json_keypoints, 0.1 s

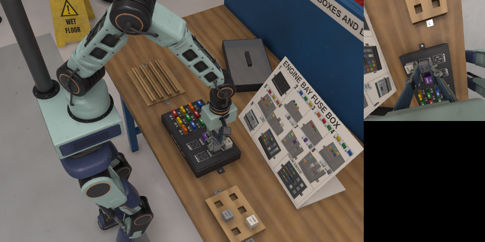R 367 -245 100, 0 0 -100, -100 0 0, 27. Base. Camera -72 -873 1156, 28 56 -78, 89 -45 -1
{"arm": {"points": [367.2, -245.7, 219.5, 390.6, -245.2, 99.5, 343.8, -245.4, 99.5]}, "base": [0.0, 0.0, 0.000]}

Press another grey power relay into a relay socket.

{"arm": {"points": [366.9, -246.6, 219.3, 377.8, -246.0, 99.3, 355.9, -246.1, 99.3]}, "base": [-0.1, -0.1, 0.000]}
